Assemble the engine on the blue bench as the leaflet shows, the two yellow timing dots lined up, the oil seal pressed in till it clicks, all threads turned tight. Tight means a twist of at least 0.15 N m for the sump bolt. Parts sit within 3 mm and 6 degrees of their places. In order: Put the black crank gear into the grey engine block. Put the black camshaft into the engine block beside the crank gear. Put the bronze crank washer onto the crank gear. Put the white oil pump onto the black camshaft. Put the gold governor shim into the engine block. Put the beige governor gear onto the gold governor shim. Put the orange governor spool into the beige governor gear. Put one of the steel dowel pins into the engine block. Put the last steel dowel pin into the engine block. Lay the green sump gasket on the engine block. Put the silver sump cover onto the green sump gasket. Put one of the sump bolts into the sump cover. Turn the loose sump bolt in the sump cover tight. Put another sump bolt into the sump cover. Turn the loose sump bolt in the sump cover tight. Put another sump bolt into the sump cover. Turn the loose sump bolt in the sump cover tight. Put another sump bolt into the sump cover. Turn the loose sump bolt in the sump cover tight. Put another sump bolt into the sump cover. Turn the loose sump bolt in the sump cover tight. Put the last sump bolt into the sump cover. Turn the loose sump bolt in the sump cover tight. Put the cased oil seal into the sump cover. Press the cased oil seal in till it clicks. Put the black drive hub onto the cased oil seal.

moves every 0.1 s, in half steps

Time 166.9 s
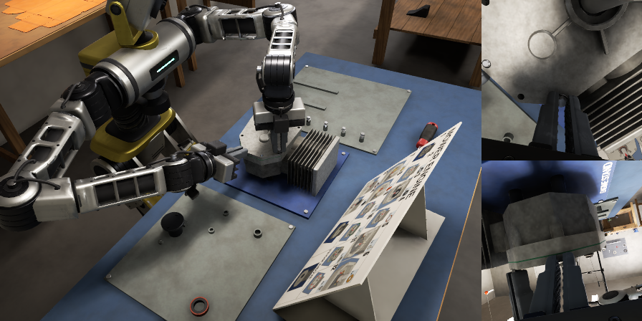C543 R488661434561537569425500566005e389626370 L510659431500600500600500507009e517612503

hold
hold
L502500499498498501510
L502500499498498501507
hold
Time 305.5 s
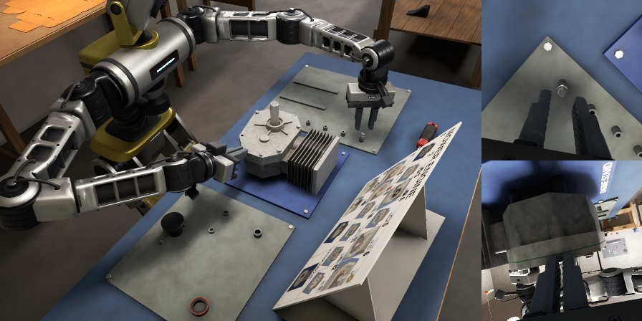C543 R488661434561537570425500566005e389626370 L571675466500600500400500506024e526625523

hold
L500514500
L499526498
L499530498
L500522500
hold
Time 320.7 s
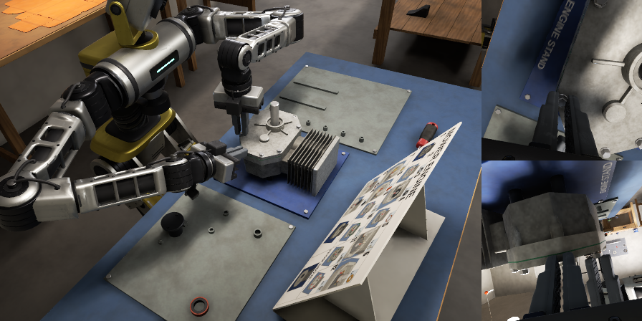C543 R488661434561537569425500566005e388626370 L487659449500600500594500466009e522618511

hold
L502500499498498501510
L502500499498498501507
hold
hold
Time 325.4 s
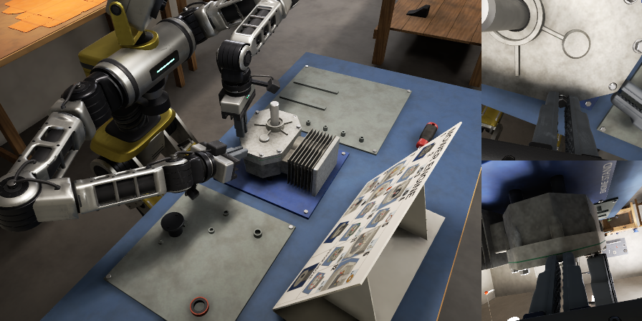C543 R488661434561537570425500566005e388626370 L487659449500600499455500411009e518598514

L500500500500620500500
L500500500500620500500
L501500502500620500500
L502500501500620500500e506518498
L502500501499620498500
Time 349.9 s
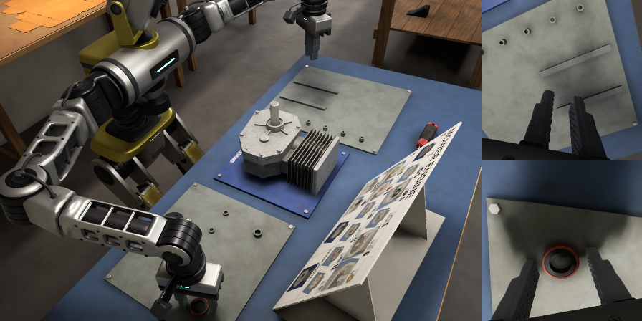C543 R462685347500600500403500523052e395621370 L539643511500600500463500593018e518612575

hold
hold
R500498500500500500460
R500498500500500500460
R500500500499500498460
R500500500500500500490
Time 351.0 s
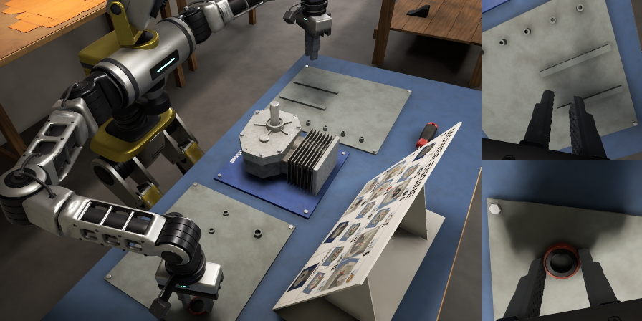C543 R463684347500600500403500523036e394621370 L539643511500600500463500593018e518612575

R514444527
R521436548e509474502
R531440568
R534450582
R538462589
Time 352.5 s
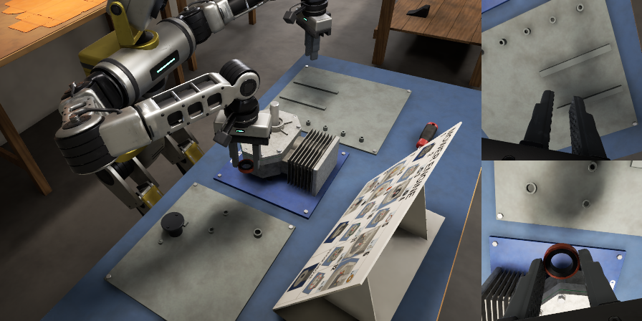C543 R491651414500600499403500523036e428602380 L539643511500600500463500593018e518612575

R540466595502498499500e565466551
R540468595e564470555
R542470594
R542468594500500500500
R539468593
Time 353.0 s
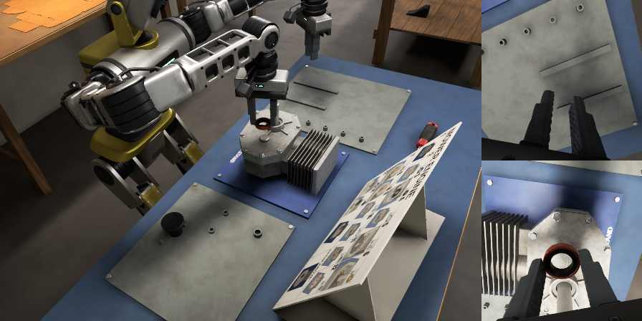C543 R502642440499600500403499523036e445593396 L539643511500600500463500593018e518612575

R534474582
R528480567
R521494548
R515508533
R509510516
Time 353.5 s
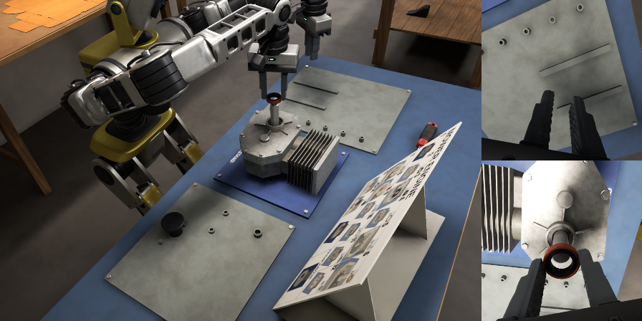C543 R509638456499600500403500523036e455591410 L539643511500600500463500593018e518612575

hold
hold
hold
hold
R498508494
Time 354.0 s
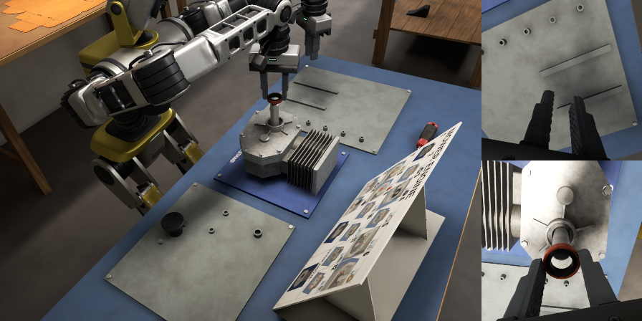C543 R509639457500600500403500523036e455591410 L539643511500600500463500593018e518612575

R497516490
R498524494
R499530498
R500538500
R500542500
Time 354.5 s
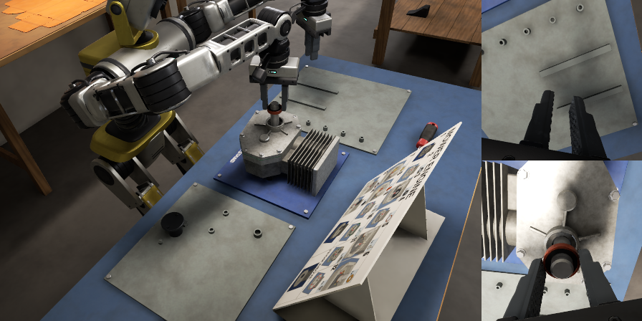C543 R509647456500600500403500522036e455594408 L539643511500600500463500593018e518612575

R498542501
R498540501
R500532500
R500524500
R500512500
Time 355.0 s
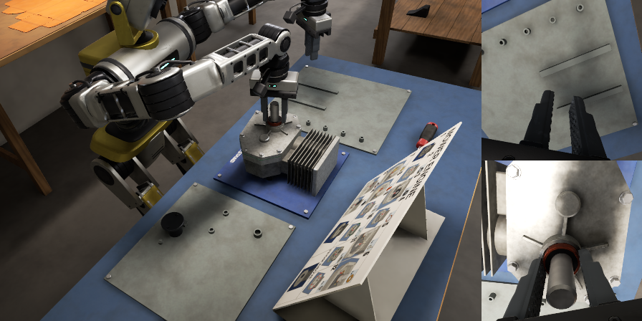C543 R509655456500600500403500523036e457598406 L539643511500600500463500593018e518612575

hold
hold
R500500500
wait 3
R500500500500500500510
R500500500500500500507
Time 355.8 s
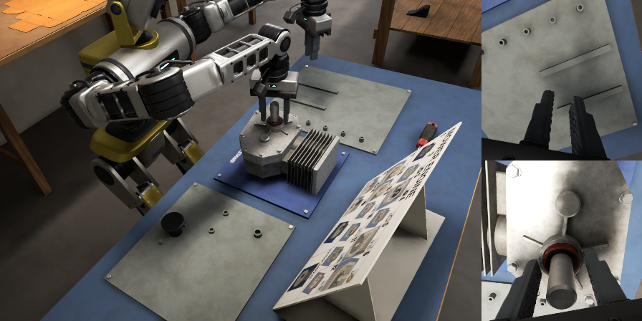C543 R509655456500600500403500523046e457598406 L539643511500600500463500593018e518612575

hold
hold
R500498500
R500494500
R499492498
hold
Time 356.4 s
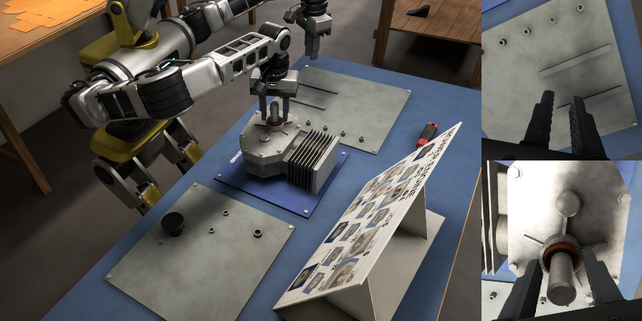C543 R509654455500600500403500523043e456598406 L539643511500600500463500593018e518612575

hold
hold
R500500500500500500483
hold
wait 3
R501500502
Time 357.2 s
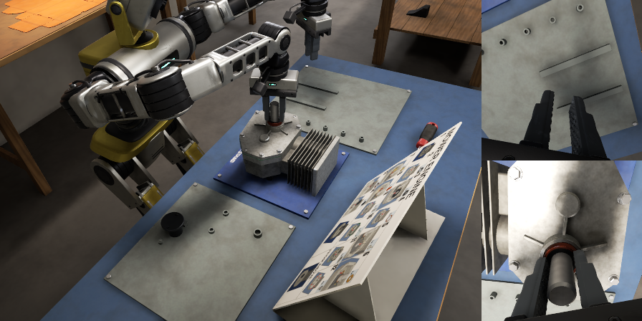C543 R509654455500600500403500523026e456598406 L539643511500600500463500593018e518612575

R501502502
R501506502
R500510500
R500510500
R500510500
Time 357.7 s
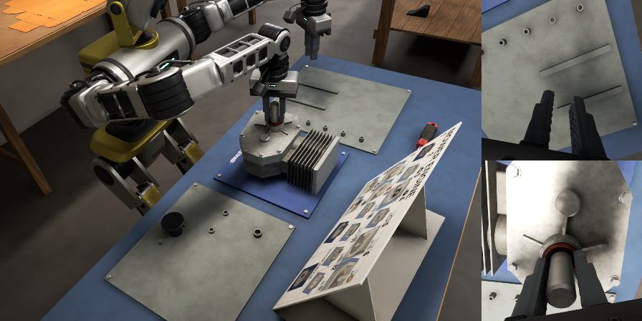C543 R509655456500600500403500523026e457598406 L539643511500600500463500593018e518612575

R500514500
R500516500
R500520500
R500522500
hold
R500524500
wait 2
R497504495499500502540
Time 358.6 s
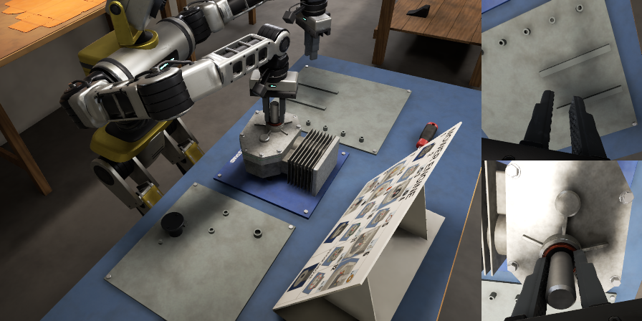C543 R509655456500600500403500523027e457598406 L539643511500600500463500593018e518612575

R488488487498500501540
R468482465496502499539
R445486448496502501500
R431502436497502503500
R428514432495500503500
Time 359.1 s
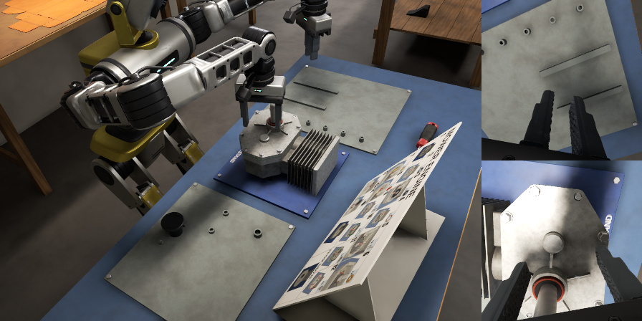C543 R498653445499600497403500524070e447596396 L539643511500600500463500593018e518612575

R427522428492500502500
R425524427492502502500
R423524428495502503500
R423522428495502503500
R423522428494502502500
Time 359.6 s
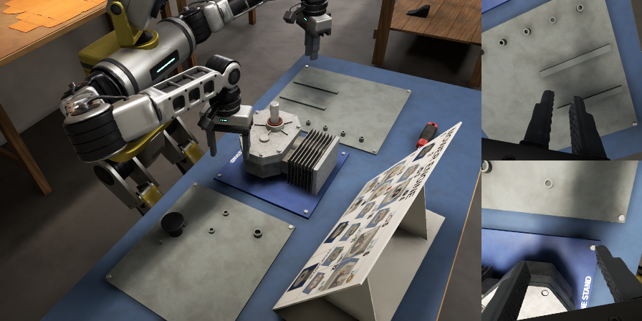C543 R478659426498600492403500525070e427599381 L539643511500600500463500593018e518612575

R425524427494502502500
R425524427493502504500
R423524428493502504500e405526476
R425522429495500503500
R428522432494500502500
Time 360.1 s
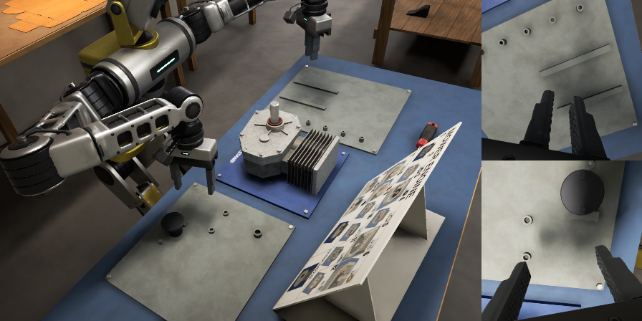C543 R457666406496599486403500526070e401607372 L539643511500600500463500593018e518612575

R439520442494502502500
R450518453495502503500
R466522468
R478526479
R489516490498500501500
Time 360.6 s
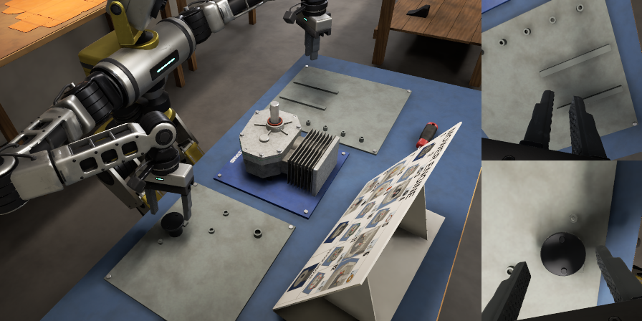C543 R445672395495598483404499527070e384616371 L539643511500600500463500593018e518612575

R497506497
hold
hold
R502508501
R502518501501498498500
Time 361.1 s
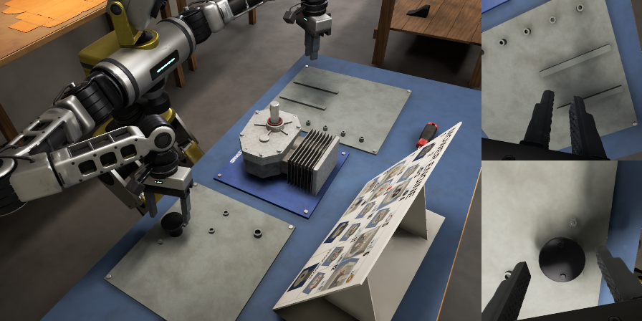C543 R445673394495598483404499527070e383617371 L539643511500600500463500593018e518612575

R502524501
R501522502500498500500
R500518500
R500512500
R500506500
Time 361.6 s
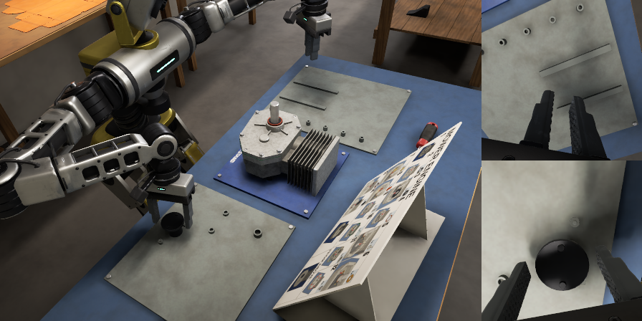C543 R445678394495598483403500526070e384618371 L539643511500600500463500593018e518612575

hold
hold
R500500500500500500460
R500500500500500500460
R500500500500500500460
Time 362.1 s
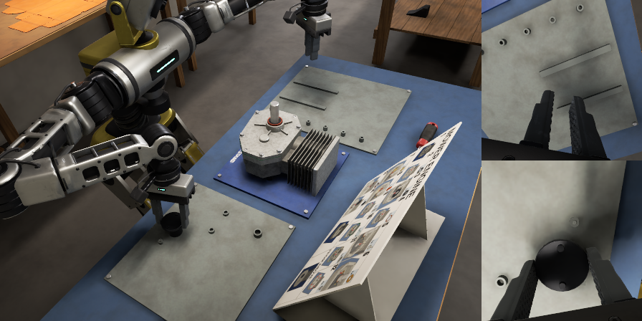C543 R445679394495598483403500526052e384618371 L539643511500600500463500593018e518612575

R502500499500500500490
R502500499500500500490
R500500500500500500490
R500490500
R500470500
R505444503e502478501
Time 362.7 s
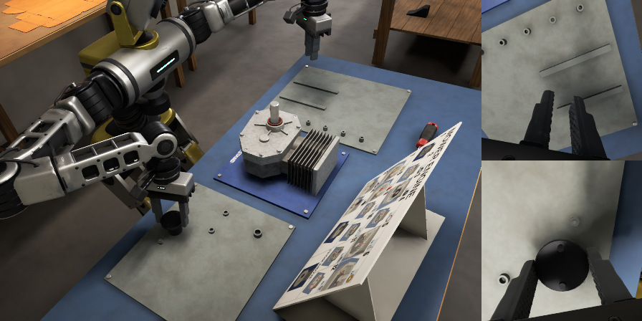C543 R445676394495598483403500526052e384618371 L539643511500600500463500593018e518612575

R511418511e513466501
R525410524500502500500e538452502
R541414539500504500500e561440504
R555424550
R563436558500504500500
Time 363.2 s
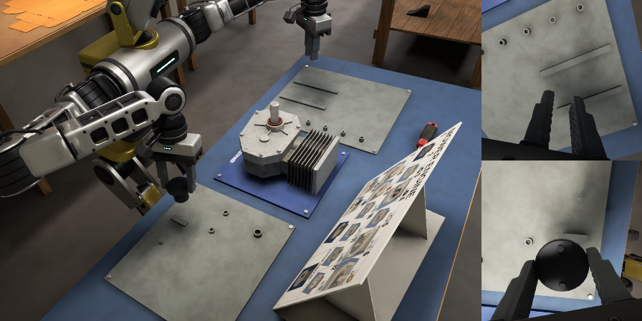C543 R454654402495598483404500527052e396604373 L539643511500600500463500593018e518612575

R567448565500504500500
R572456568500504500500
R574462569500506500500
R575468571
R575470571499504498500e584458558
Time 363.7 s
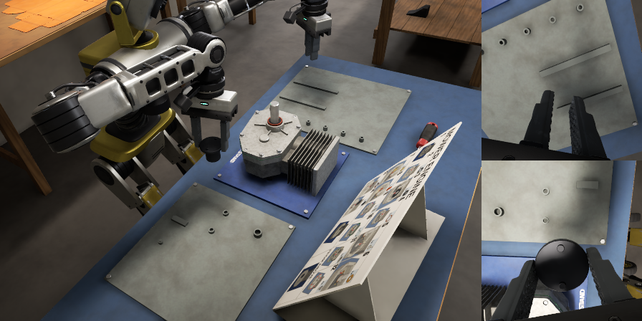C543 R473642421493598483405499532052e423591383 L539643511500600500463500593018e518612575

R575472571499506498500e573448572
R575472571e570454576
R577470571500504500500e570472576
R577472571500506500500e564476584
R574472569e557478590
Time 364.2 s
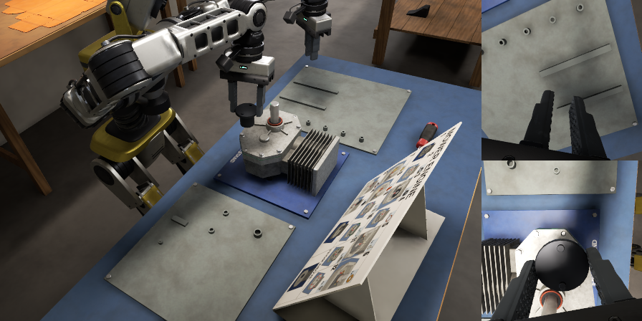C543 R494635441492598483407499536052e442581404 L539643511500600500463500593018e518612575

R569474564499504498500e551488584
R560478554499504498500e544500571
R546490540
R532504527500502500500
R519510516
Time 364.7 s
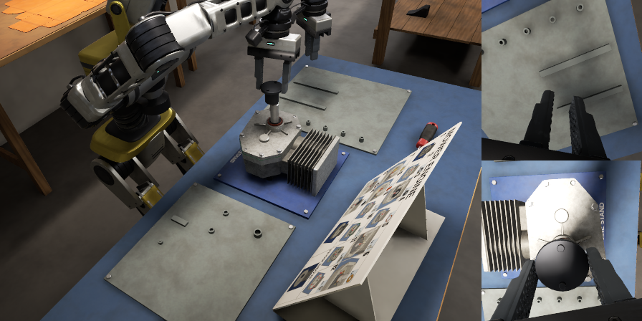C543 R508631454492598483408499539052e454581422 L539643511500600500463500593018e518612575

R508506506
hold
hold
R500506500501500498500
R500514500501498498500
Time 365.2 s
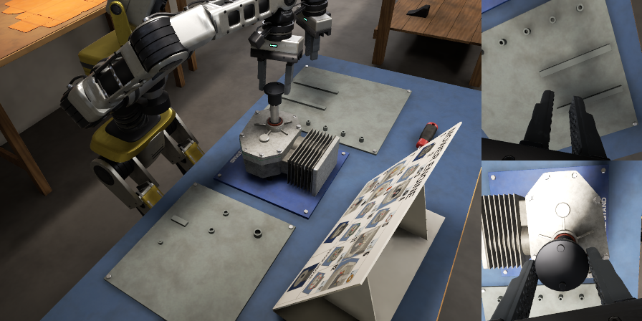C543 R509633455493598484408500539052e454582422 L539643511500600500463500593018e518612575

R500522500
R500526500
R500530500
R500532500
R500526500
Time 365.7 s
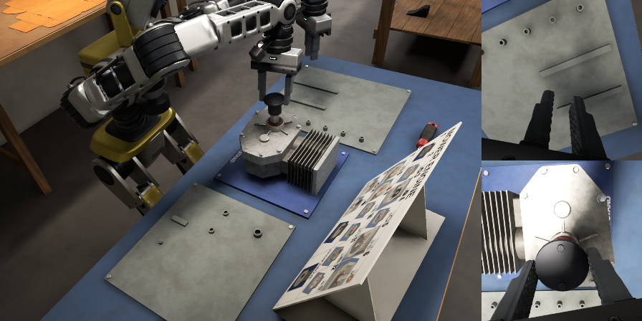C543 R509641455493598484408500539052e455584420 L539643511500600500463500593018e518612575

R500516500
R500506500
hold
hold
R500502500500500500512
hold
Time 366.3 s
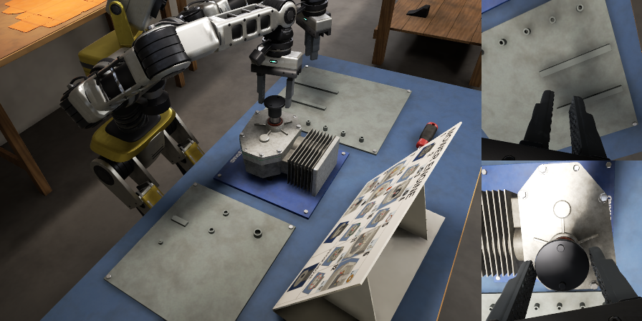C543 R509643455493598484408500539064e456585420 L539643511500600500463500593018e518612575

hold
hold
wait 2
R500490500
R500474500
R494458493500494500500
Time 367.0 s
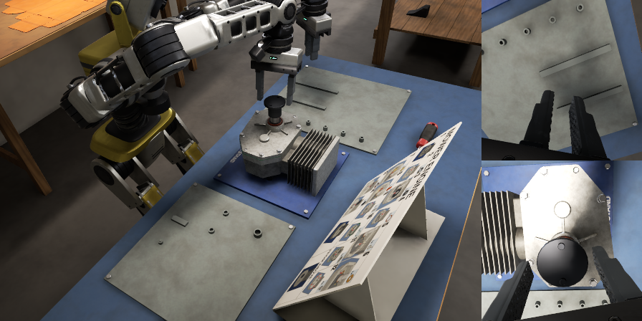C543 R509639455493598484408500538064e455584420 L539643511500600500463500593018e518612575

R484448479502482499500
R473460462504470499500
R461484446506458498500
R454504438506450500500
R451512434506446500500
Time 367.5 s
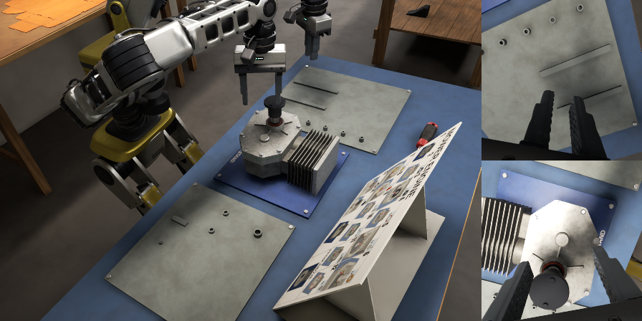C543 R499633442500599487400500503064e445581406 L539643511500600500463500593018e518612575

R451514434506446500500
R449514435505446503500
R449514435505446503500
R449514435505446503500
R449512433505446505500
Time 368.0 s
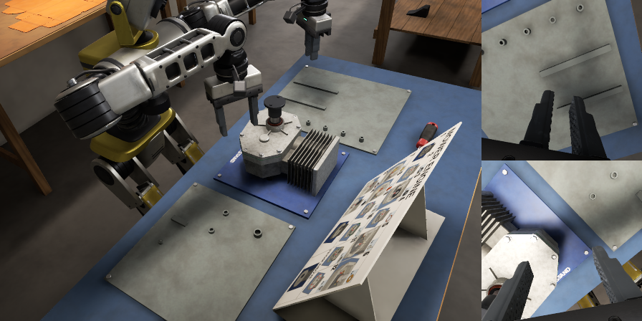C543 R486637424504600493411500453064e429589386 L539643511500600500463500593018e518612575

R449514433505446505500
R449514435505446505500
R448512435503446505500e433532466
R450512437503446505500
R452512438502450506500
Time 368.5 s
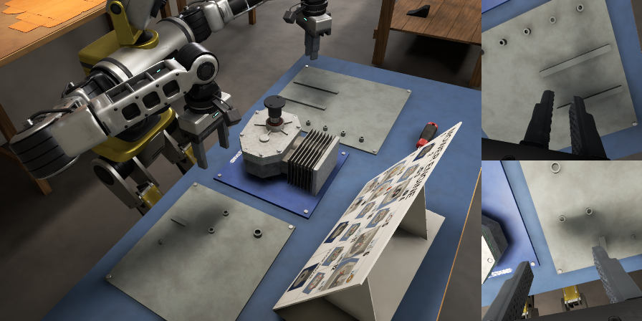C543 R472641406501600499445500416064e410600375 L539643511500600500463500593018e518612575

R459512449502458506500
R472508464501468504500
R484504479501482502500
R494500491
R498500499500498500500
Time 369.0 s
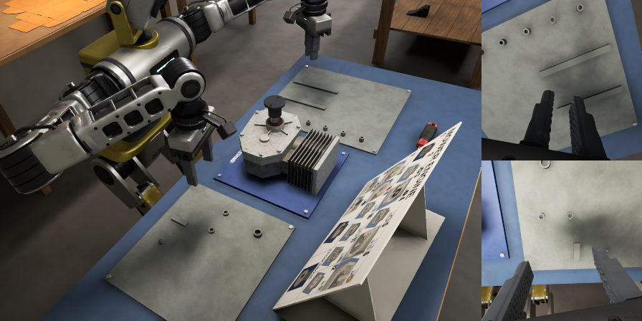C543 R466642399499600499463499407064e402605372 L539643511500600500463500593018e518612575

R500500500
hold
hold
hold
hold
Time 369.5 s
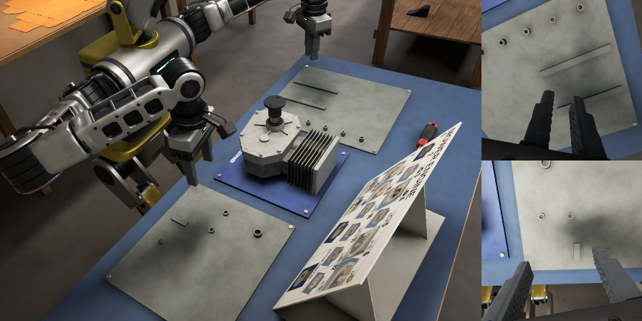C543 R466642399500600499463499407064e402605372 L539643511500600500463500593018e518612575

hold
hold
hold
hold
hold
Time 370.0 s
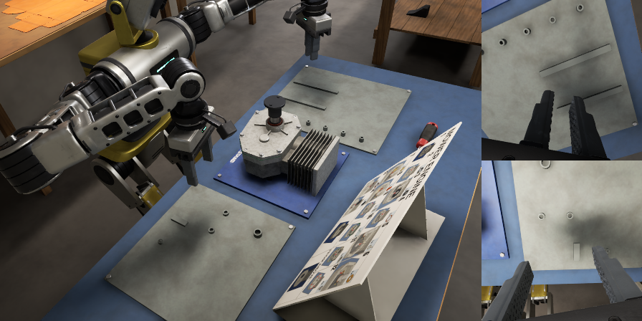C543 R466642399500600500463499407064e402605372 L539643511500600500463500593018e518612575

done
